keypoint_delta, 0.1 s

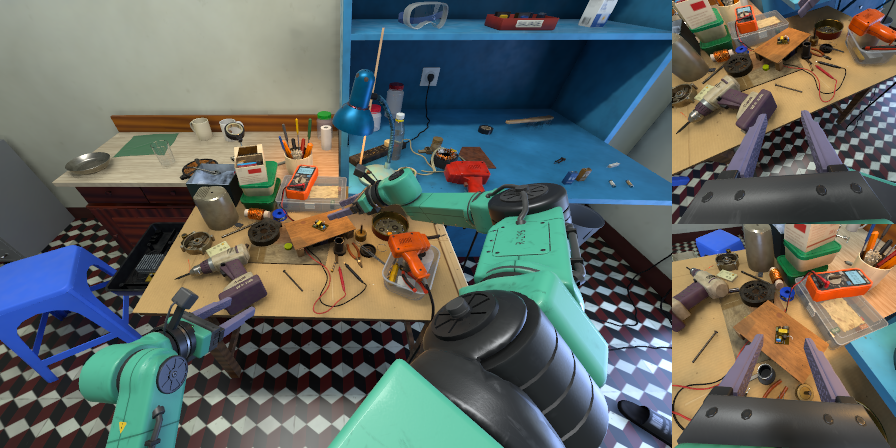R 6 510 605, -66 64 38, 50 0 87, 60. L -209 515 289, 31 60 74, 92 0 -38, 50. Camera 655, 0 68 73, 100 0 0

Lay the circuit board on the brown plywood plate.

R515484492499500498498500499 L500500500499500500499500500
